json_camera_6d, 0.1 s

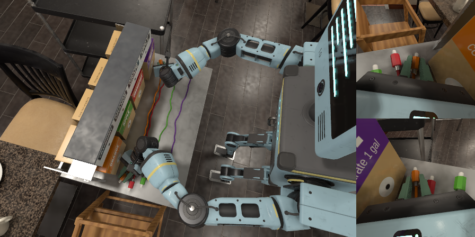R -94 -304 1046, -24 -54 80, 97 -19 16, 20. L -245 264 839, -57 75 33, -75 -64 17, 20. Base. Camera 1717, 9 -33 -94
{"right": {"position": [-0.094, -0.304, 1.046], "rotation": [-0.068, -0.817, -0.572, 0.968, -0.194, 0.161], "gripper": 0.020}, "left": {"position": [-0.245, 0.264, 0.839], "rotation": [-0.335, 0.148, -0.930, -0.747, -0.643, 0.167], "gripper": 0.020}, "base": [0.000, 0.000, 0.000]}

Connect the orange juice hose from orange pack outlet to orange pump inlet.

{"right": {"position": [-0.076, -0.311, 1.005], "rotation": [-0.079, -0.815, -0.574, 0.964, -0.210, 0.166], "gripper": 0.000}, "left": {"position": [-0.224, 0.251, 0.800], "rotation": [-0.341, 0.142, -0.929, -0.729, -0.664, 0.166], "gripper": 0.000}, "base": [0.000, 0.000, 0.000]}
